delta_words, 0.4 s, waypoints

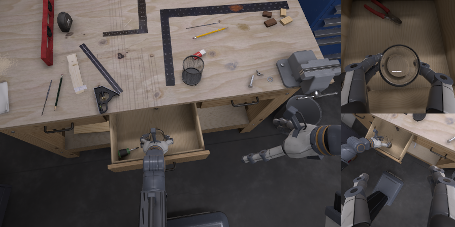R 242 590 142, -39 90 21, 74 17 65, 126, tips 0 -75 146, 12 74 147, -12 74 147. L -64 937 240, -3 82 57, 100 0 6, 64, tips 0 43 146, 12 -37 147, -12 -40 147. Camera 1018, -1 94 35, 100 1 0

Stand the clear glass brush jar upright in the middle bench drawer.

R right 0 L down 1 near 1 tipaway 0 open 4t500503500i500498500m500498500
